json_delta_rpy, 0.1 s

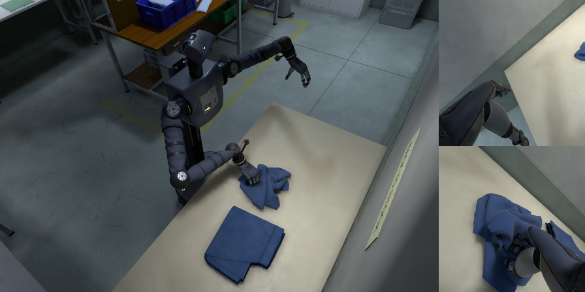R 476 -124 821, 1 0 -100, 100 2 1, 17, tips 16 34 123, 21 66 125, 4 67 125, -12 65 121, -27 66 110. L 415 403 1100, 0 0 -100, -100 0 0, 96, tips 15 12 123, 21 -106 124, 4 -106 125, -13 -107 122, -28 -104 102. Base. Camera 931 -851 2147, -43 47 -77, 79 61 -7

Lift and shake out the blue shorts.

{"right": {"grip": 0.00, "thumb": {"thumb_x": 0.2, "thumb_y": 4.1, "thumb_z": -3.3}, "index": {"index_x": 0.0, "index_y": -2.8, "index_z": -1.3}, "middle": {"middle_x": 0.0, "middle_y": -1.4, "middle_z": -1.5}}}
